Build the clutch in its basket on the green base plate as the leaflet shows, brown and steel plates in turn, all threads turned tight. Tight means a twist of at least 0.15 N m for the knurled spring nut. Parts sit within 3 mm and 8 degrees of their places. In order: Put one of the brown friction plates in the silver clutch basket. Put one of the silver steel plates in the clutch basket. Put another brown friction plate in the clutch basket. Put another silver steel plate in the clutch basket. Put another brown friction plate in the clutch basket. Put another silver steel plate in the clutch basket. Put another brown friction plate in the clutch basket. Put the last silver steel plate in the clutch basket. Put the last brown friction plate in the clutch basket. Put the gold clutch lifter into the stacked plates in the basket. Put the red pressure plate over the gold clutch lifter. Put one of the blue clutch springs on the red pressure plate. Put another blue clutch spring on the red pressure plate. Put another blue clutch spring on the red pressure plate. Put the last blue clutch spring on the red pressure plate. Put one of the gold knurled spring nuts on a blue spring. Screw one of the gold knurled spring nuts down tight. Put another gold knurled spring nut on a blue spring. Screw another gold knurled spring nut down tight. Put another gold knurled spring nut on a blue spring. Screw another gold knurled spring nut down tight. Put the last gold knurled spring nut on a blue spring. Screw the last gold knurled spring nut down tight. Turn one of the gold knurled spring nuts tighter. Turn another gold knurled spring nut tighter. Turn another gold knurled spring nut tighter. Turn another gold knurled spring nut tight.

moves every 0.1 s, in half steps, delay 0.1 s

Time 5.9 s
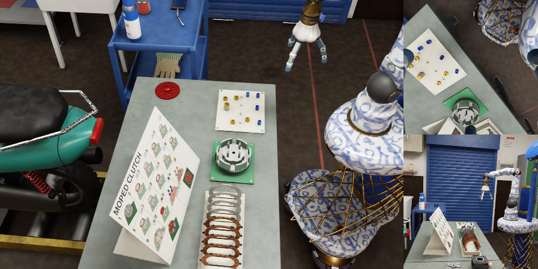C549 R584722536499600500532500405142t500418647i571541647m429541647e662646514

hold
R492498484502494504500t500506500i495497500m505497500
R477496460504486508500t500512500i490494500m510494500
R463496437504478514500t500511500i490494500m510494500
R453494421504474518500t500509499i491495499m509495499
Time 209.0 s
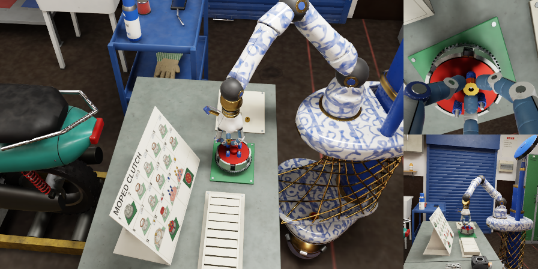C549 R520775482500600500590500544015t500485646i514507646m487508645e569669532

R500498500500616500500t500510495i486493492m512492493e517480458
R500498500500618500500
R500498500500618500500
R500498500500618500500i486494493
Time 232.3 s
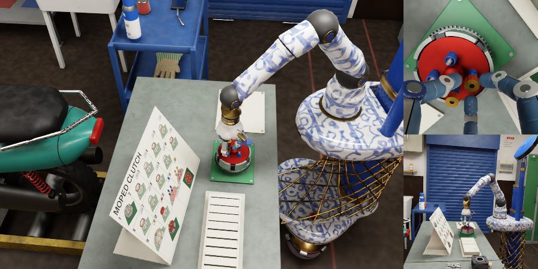C549 R519772472500600500403500476027t500479647i519510646m482511646e582663496

R500498500498386500500
R500498500500384498500
R500500500500384498500
R500500500500384500500
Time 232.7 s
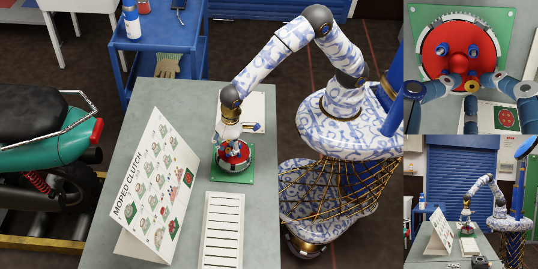C549 R519772472500600500454500411027t500479647i519510646m482511646e579663502

R500500500500384500500
R500500498500386500500
R500498500500386500500
R500498500498384500500
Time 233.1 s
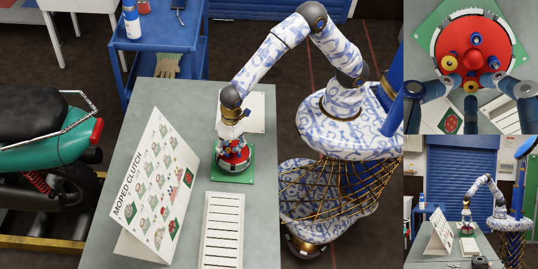C549 R520772472500600500527500404027t500479647i519510646m482511646e577664508

R500498500498384500500
R500500500500384500500
R500500500500384500500
R500502500500384500500
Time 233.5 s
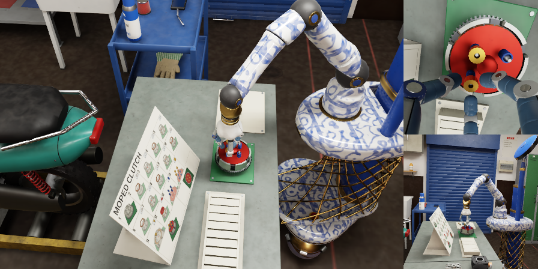C549 R519772472500600500594500466027t500479647i519510646m482511646e574665514

R500502500500386500500
R502506500500388500500
R500508500500394500500e469532552
R500506500500430500500e469534550
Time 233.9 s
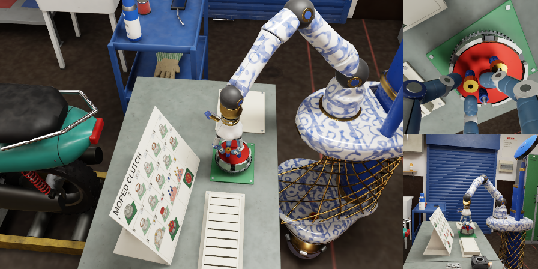C549 R520773472500600500592500538027t500479647i519510646m482511646e570668520

R498500500498472500500
hold
hold
hold
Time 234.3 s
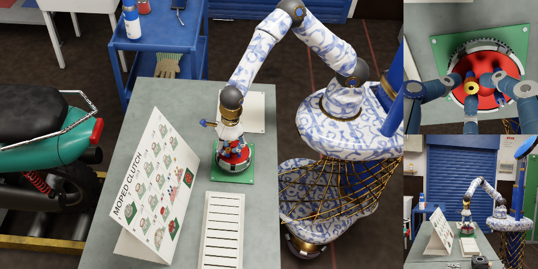C549 R520774472500600500568500573027t500479647i519510646m482511646e566672527

hold
R500502502500504500500t500506499i496498500m504498500
R500504502500506500500e494506506
R500502500500506500500t500505500i496498500m504498500e492510510
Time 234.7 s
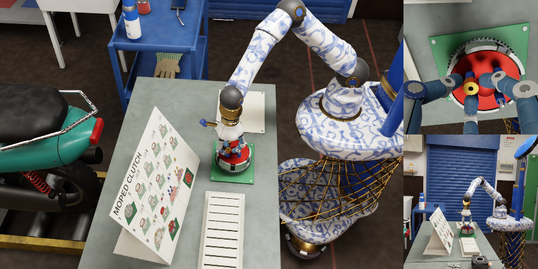C549 R519774472500600500570500572022t500482646i517509646m483510646e566672527

R500500500500508500500t500501500i498499499m501499499e494508508
R500500500500514500500t500504498i495497497m505497497e498502502
R500500502500528500500t500505497i493496496m507495496
R500500500500564500500i495497497m506497497
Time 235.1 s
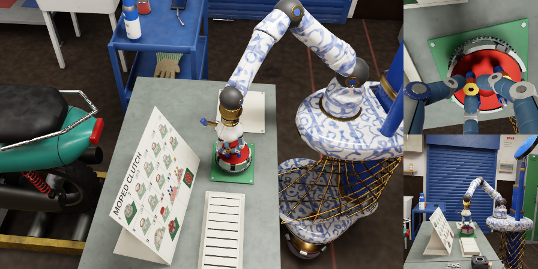C549 R519774472500600500576500565016t500484646i514508645m486508646e565674528

R500500500500598500500t500505497i494497497m506496497
R500500500500614500500t500506497i492497496m507495496
R500498502500618500500t500507497i490496496m508494496e521478462
R500498502502618500500t500508497i489495495m509493495
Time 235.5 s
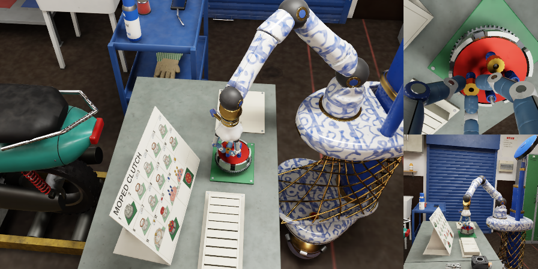C549 R519774472500600500599500511015t500485645i514507645m487508645e568670523

R500498500502618500500t500510496i488494494m511492494
R500498500500616500500
R502500500500616500500
R502500500500618500500t500509495
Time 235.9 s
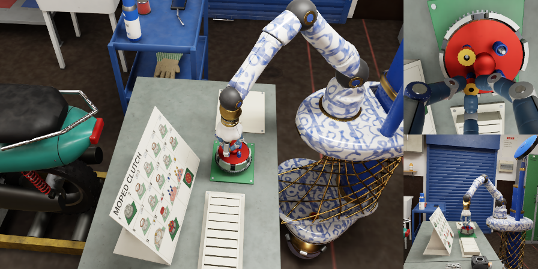C549 R519774472500600500565500424014t500485646i514507645m487508645e572667516

R500498500500618500500
R500498500500618500500
R500500500500618500500
R500500500500616500500
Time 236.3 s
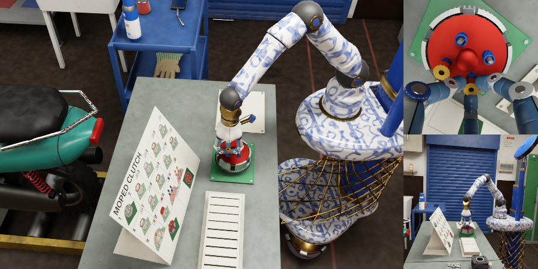C549 R519774472500600500485500401014t500485645i513507645m487508645e575665510

R500498500500616500500
R500498500502618500500
R500500500502618500500
R500500500500618500500
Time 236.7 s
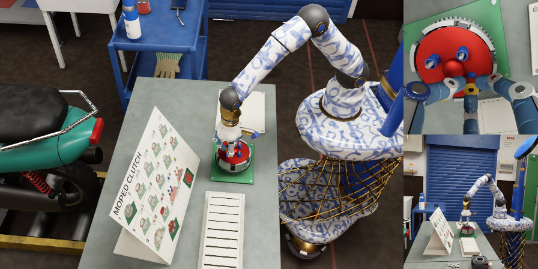C549 R519774472500600500415500448014t500485645i514507645m487507645e578664503

R500498500500616500500
R500498500500616500500
R500500500502618502500
R500500500502618502500
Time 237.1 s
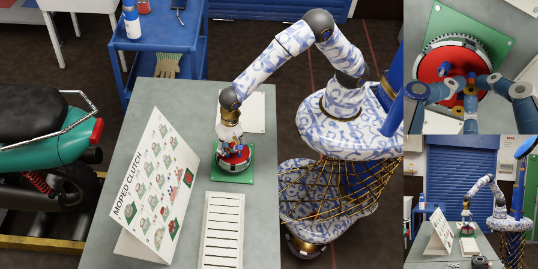C549 R519774471500600500405500530014t500485645i514507645m487507645e580664498

R500500500500618500500
R500498502500616500500
R500498502502616500500
R500500500502618502500
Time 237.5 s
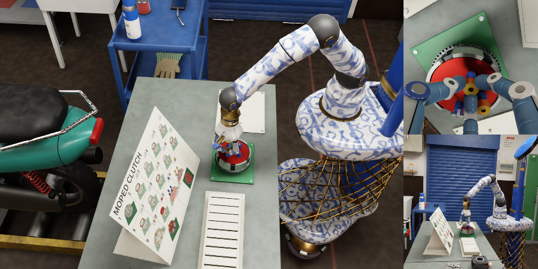C549 R519774471500600500461500592014t500485645i514506645m487507645e583665492

R500500500502618502500
R500498502500618502500
R500500502500618500500
R500500502500618500500
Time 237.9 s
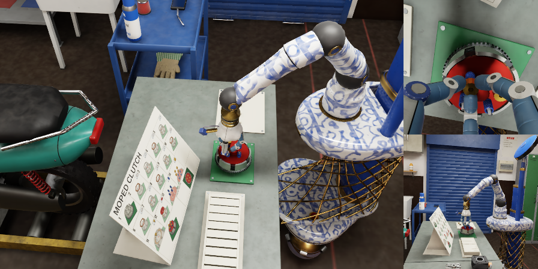C549 R519774471500600500545501589014t500485645i513506645m487507645e585666485

R500500502502616500500
R500500502502616500500
R500500502502610500500e523534436
R500498502502570500500
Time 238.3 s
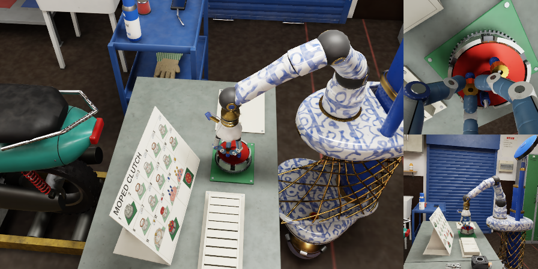C549 R519774471500600500597500525014t500485645i513506645m487507645e588669478

R500498500502526500500t500510495i489496494e512516472
R500500502500504500500
Rt500508496i491497495m509494495
Rt500507497i493497496m508495496
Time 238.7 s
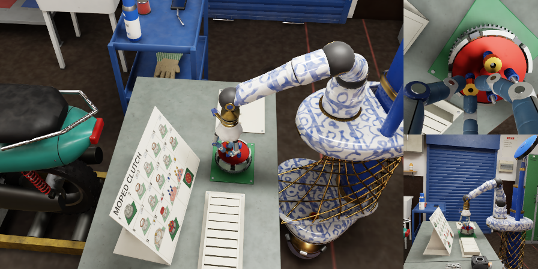C549 R519774471500600500600500504014t500485645i513507645m486507646e591673471

R500498502500496500500t500502499i497499499m503498499
R500498500500488500500t500499500i501500500m499500500e504504492
R500494502500470500500t500499500i501500500m499501500e506504490
R500488500500450500500t500498500i502501500m499501500
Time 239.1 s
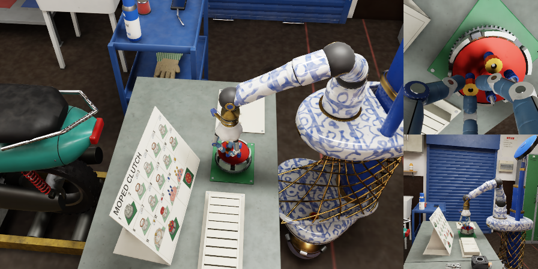C549 R519774471500600500599500510017t500483646i514508646m485508646e591673471

R500488500500422500500t500498500m499501500
R500494500500398500500
R502498500498386498500i502501500m499501500
R502498500498384498500t500498500i502502500m498501500
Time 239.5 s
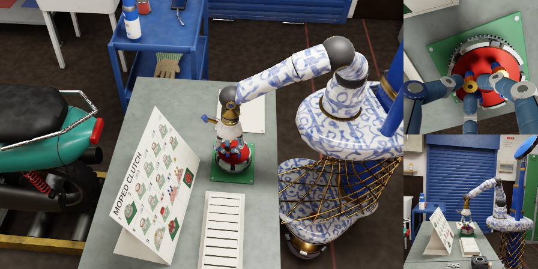C549 R519772471500600500575500566021t500481646i515508645m484509646e590671474

R500498500500384500500t500498501i502502501m498502500
R500498500500384500500i502501501
R500500500498384500500i502501501
R498500500498384500500t500499500
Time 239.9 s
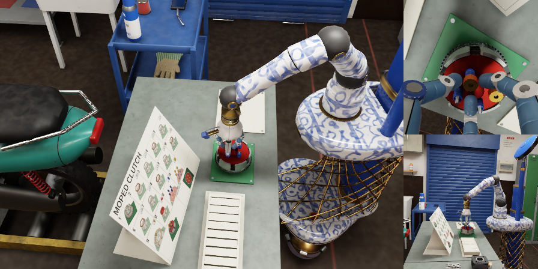C549 R519772471500600500499500600026t500479647i518510646m482511646e588667481

R500500500500384498500
R500498500500384498500
R500498500498384500500
R500500502498386500500
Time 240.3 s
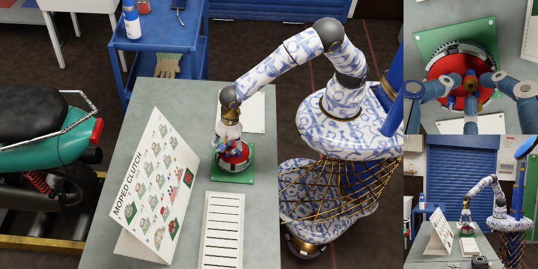C549 R519772471500600500424500565027t500478647i519511646m482511646e585665488

R500500500500386498500
R500500500500384498500
R500500500500384500500
R500498500498384500500
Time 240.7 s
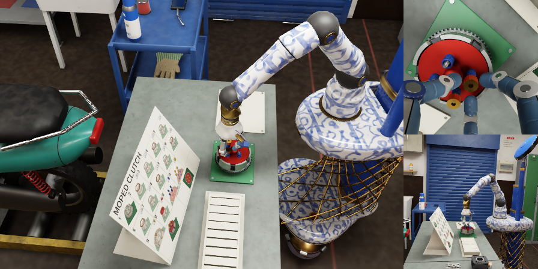C549 R519772472500600500401500486027t500478647i519511647m482511646e583664494

R500498500500384498500
R500500502500386498500
R500500500500386500500
R500500500498384500500
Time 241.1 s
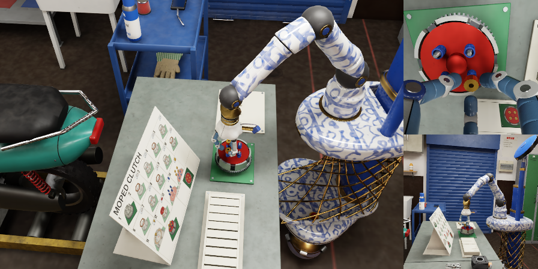C549 R519772472500600500445500417027t500478647i519511647m482511646e580663500

R502500500500384498500
R500500500500384498500
R500500500500384500500
R500500500498384500500
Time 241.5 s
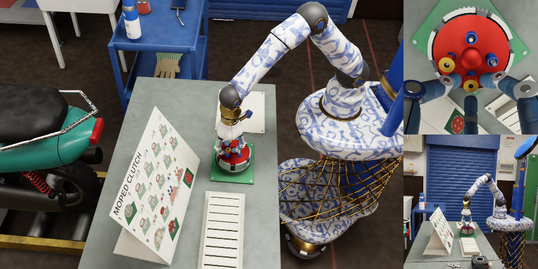C549 R519772472500600500527500404027t500478647i519511647m482511646e577664506

R500500500500386500500
R500498500500386500500
R500498500500384500500
R500500502500384500500
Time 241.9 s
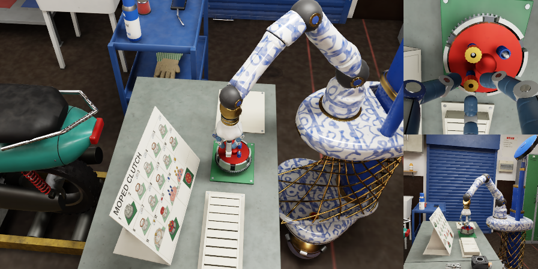C549 R519772472500600500590500456027t500478647i519511647m482511646e574665512

R500502500498384500500e488510524
R500504500498386500500
R502506500500394500500
R502508500500402500500e471526546
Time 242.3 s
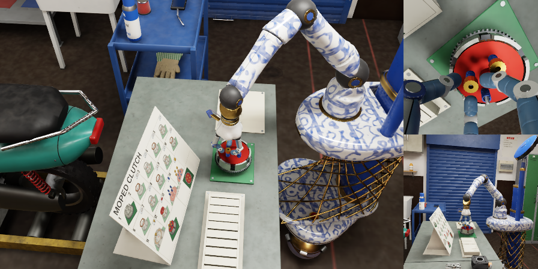C549 R519773472500600500593500538027t500478647i519511647m482511646e572667517

R500506500500428500500e465536559
R498500502500466500500
hold
hold
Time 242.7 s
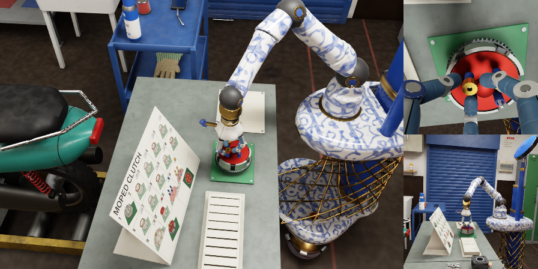C549 R519774472500600500569500572027t500478647i519511647m482511646e566672526

hold
R500502500498502500500t500505500i496498500m504498500e496506508
R500502498498504500500e492508510
R500502498500506500500t500505500i496498500m504498500e492508508
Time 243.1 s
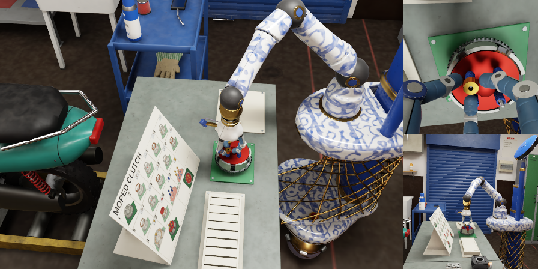C549 R519774472500600500570500572023t500481647i517510647m483510646e566672527

R500500500500508500500t500501499i498499499m501499499e494506506
R502500500500516500500t500505498i493496497m506496497e500502502
R502500500500530500500t500508496i489494494m510494495
R502500500500564500500t500507498i491495496m508496497
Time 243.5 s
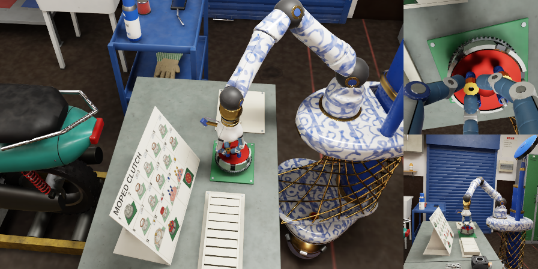C549 R519774472500600500574500567017t500484646i514508646m486508646e565674528

R500500500500596500500t500507497i490495495m508495496
R502500500500614500500t500508497i489496495
R500500500500618500500t500509496i487496494m509494495e519478460
R500500500500618500500t500510495i486495493m510493494
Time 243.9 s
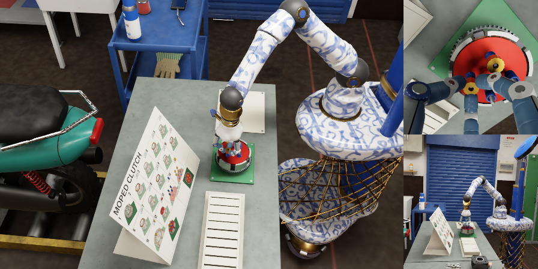C549 R519774472500600500600500500014t500485646i514506646m488508645e568670523

R502500500500618500500t500511495i485495493m511492494
R502500500500618498500
R500500498500616498500i486495493m512492493
R500500498502616500500
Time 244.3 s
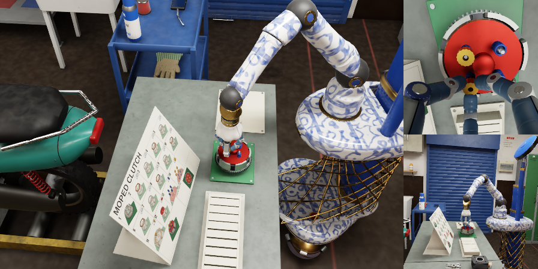C549 R519774472500600499565500424014t500485646i513507646m487507645e572667516

R500500498502618500500
R500500498500618500500
R500500500500618500500
R500500500500616500500
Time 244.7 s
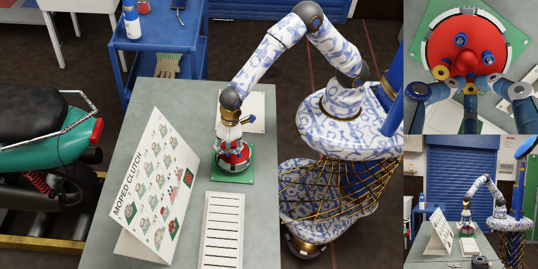C549 R519774472500600500485500401014t500485646i513507646m487507645e575665509

R500500498500616500500
R500500500500618500500
R500500500502618500500
R500500500502618500500
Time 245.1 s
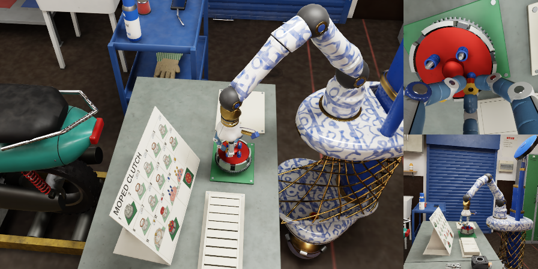C549 R519774472500600500415500447014t500485646i513507646m487507645e578664503

R500500500500618500500
R500500500500618502500
R500500500502616502500
R500500500502616500500
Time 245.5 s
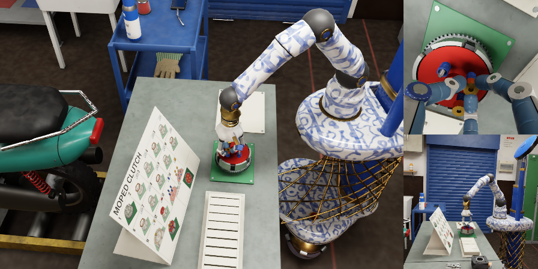C549 R519774471500600500405500531014t500485646i513507646m487508645e580664497

R500500500500618500500
R500500500500618502500
R500500502500618502500
R500500502500618500500
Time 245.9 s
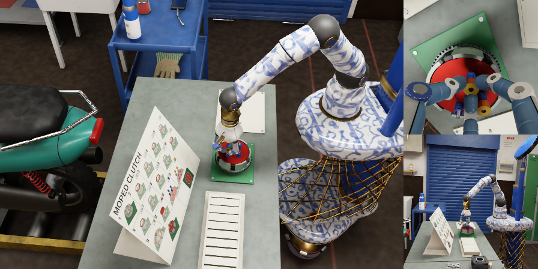C549 R519774471500600500461500592014t500486646i513507646m487508645e583665491

R500500502502616500500i486496493
R500500500502616500500
R500500500502618500500
R500500502500618500500
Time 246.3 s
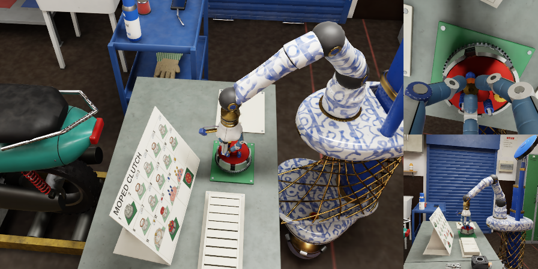C549 R519774471500600500535500594014t500485646i513507646m487507645e585666485

R500500502502618502500
R502502502502618500500
R502502502502610500500e521534438
R500500500500568500500
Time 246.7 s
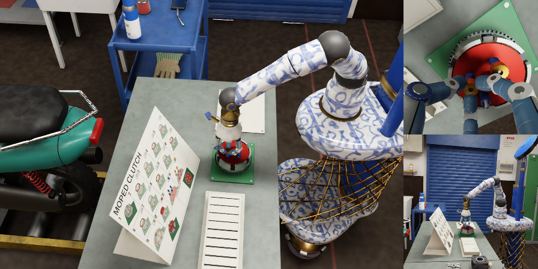C549 R519774471500600500597500524014t500485646i512507646m486507646e588669478

R500500498500524500500e510516472
R500500500500504500500
hold
Rt500506496i491498496m508494495
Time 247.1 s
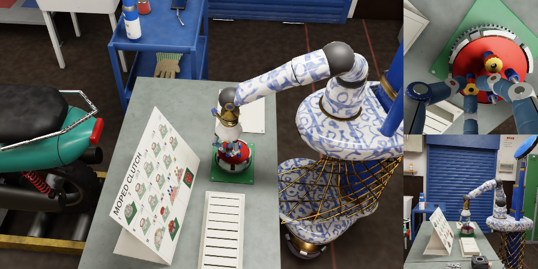C549 R519774471500600500600500504014t500486646i513508646m487508645e590673471

Rt500505497i493498497m506496497
R502500500500496500500t500502499i498499499m502498499
R500500500500488500500t500500501i501500500m500501500e502506494
R500494500500470500500t500499500m499501500
R500490500500450500500t500499500i501501500m499501500e502496504
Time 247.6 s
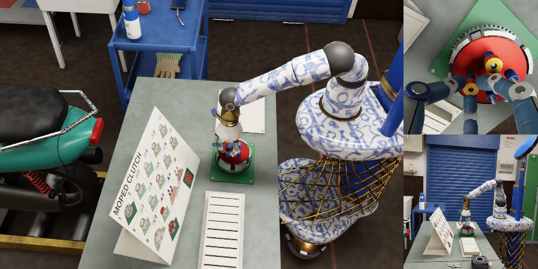C549 R519774471500600500600500508016t500484646i514508646m485508646e591673470

R500488502500422500500t500498500i501501500m498501500
R502492500500400498500t500497500i502502500m498502500
R500496500500390498500t500497500i503501500m498501500e487476540
R500500500498386500500t500497500i503501500
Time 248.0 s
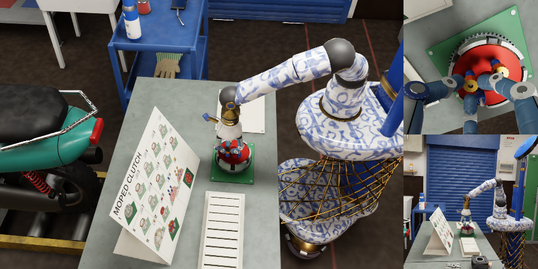C549 R519773471500600500582500557021t500482646i515509646m484509646e590671474

R500498500498386500500m499501500
R500498500500386500500
R500500500500388500500
R500500500498388498500
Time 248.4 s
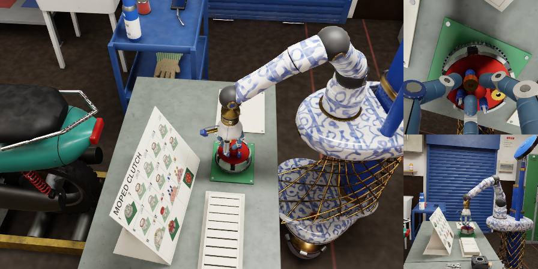C549 R519772471500600500512500599026t500479646i518510646m482510646e588667481

R500500500498386498500
R500498500498386500500
R500498500500388500500
R502500502500388500500m499500500
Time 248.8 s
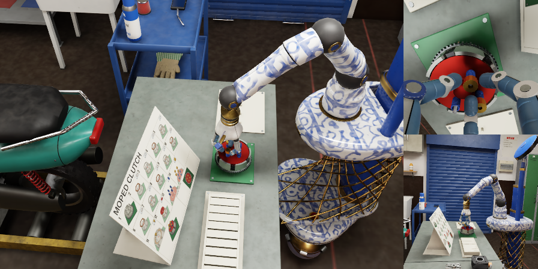C549 R519773471500600500435500576026t500479646i518510646m482511646e585665488

R500502500498386498500
R500502500498386498500
R500506500500388500500
R500508500500394500500
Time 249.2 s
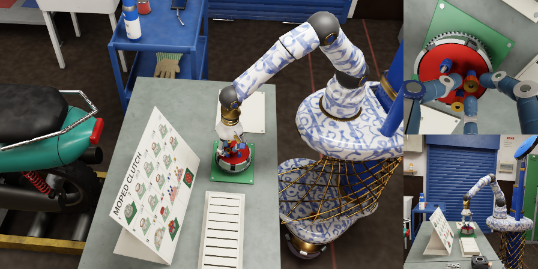C549 R519773471500600500400500503026t500479646i518510646m481511646e582664494

R500506500500434498500
R500502500500476500500
R502500500500496500500
hold
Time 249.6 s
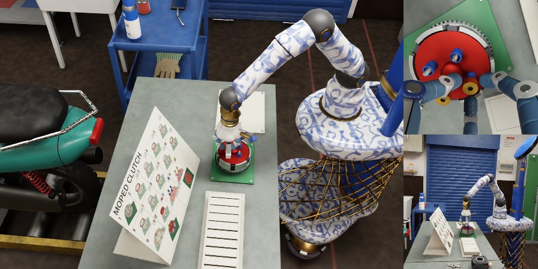C549 R519774471500600500411500454027t500479646i518510646m481511646e580664497

hold
hold
hold
R500502502500502500500t500505500i496498500m503498500
R498502502500506500500
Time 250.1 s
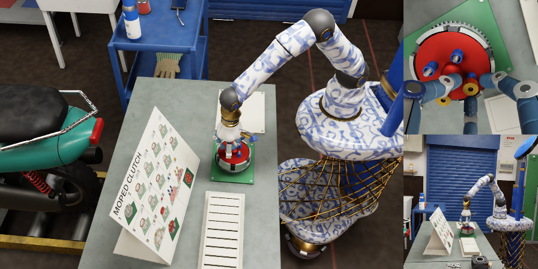C549 R520774471500600500411500454027t500479646i518510646m481511646e580664497

R498502500500506500500t500505500
R500500500500508500500t500503500i496498500m503498500
R500500500500516500500t500499500m503498500
R500500500500528500500t500499500i501500500m503498501
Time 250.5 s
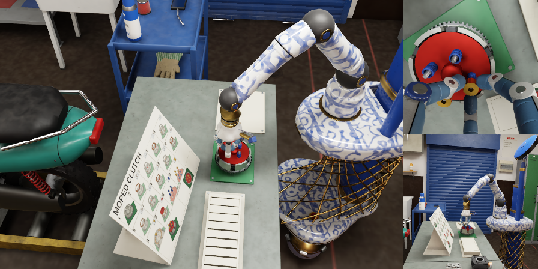C549 R519774471500600500409500459018t500484647i514508647m485509646e580664497

R500500500500556500500t500506498i494497497m505498498
R500500500500584500500t500511495i488493493m511494493
R500500500500598502500t500515493i483491490m515491490
R500498500500600502500i483491490
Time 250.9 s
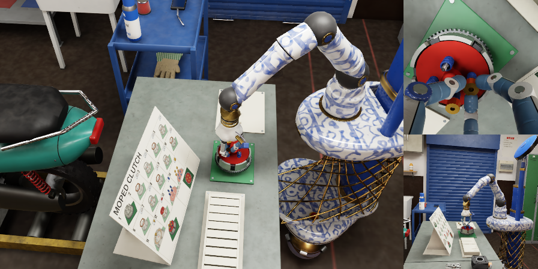C549 R519775471500600500400500505014t500485646i513507646m487508646e581665494

R500498500500602500500e516506468
R500498500502602500500
R500498500502600500500
R498498500500600502500
